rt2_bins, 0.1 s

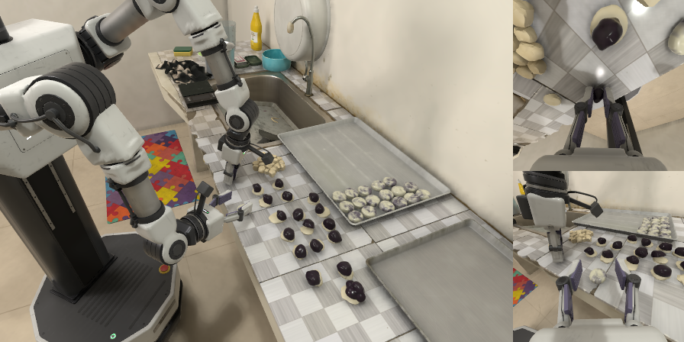R 582 79 880, 25 94 -21, 97 -26 0, 56. L 499 200 840, -21 0 -98, 0 -100 0, 17. Camera 861 -431 1450, -31 71 -63, 92 40 0

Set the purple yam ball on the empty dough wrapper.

0 128 128 128 128 128 128 106 128 130 134 128 128 128 211
